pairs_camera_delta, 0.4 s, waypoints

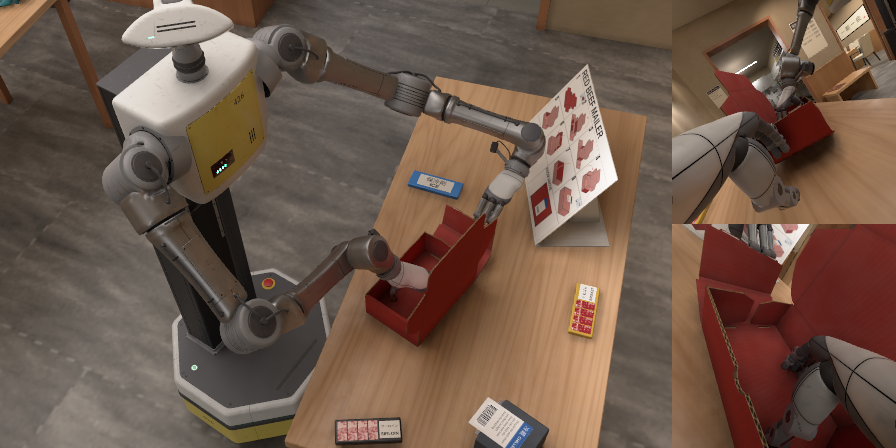R 199 182 1856, 7 62 78, 99 2 -10, 89, tips 10 0 134, 25 101 136, 7 108 135, -11 102 131. L 386 -6 1933, -24 83 50, 51 -33 79, 51, tips 13 -17 134, 24 -84 135, 7 -85 135, -12 -85 131. Base. Camera 1592, -5 -62 -78

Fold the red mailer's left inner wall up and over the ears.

R: position x=-2 y=+10 z=+11 rotation rx=+0.0 ry=-0.1 rz=+0.3 grip=-14 thumb thumb_x=+1 thumb_y=+17 thumb_z=+1 index index_x=+0 index_y=-7 index_z=+1 middle middle_x=+0 middle_y=-6 middle_z=+1 ring ring_x=+0 ring_y=+0 ring_z=+0 | L: position x=-23 y=+24 z=-18 rotation rx=-8.6 ry=-5.3 rz=+4.9 grip=+1 thumb thumb_x=+0 thumb_y=+0 thumb_z=+0 index index_x=+0 index_y=+0 index_z=+0 middle middle_x=+0 middle_y=+0 middle_z=+0 ring ring_x=+0 ring_y=+0 ring_z=+0 | base forward=+0 left=+0 turn_left=+0.0
